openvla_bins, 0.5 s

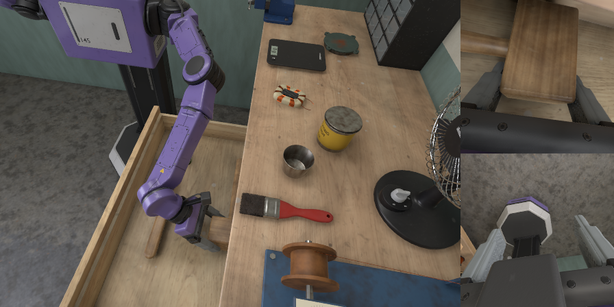R -680 -172 638, -5 59 81, -99 -15 5, 94. L -37 221 736, 66 56 51, -15 76 -64, 79. Camera 1476, 5 -59 -81

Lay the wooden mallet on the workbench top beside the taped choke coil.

128 128 128 128 128 128 255 91 112 117 128 128 128 186
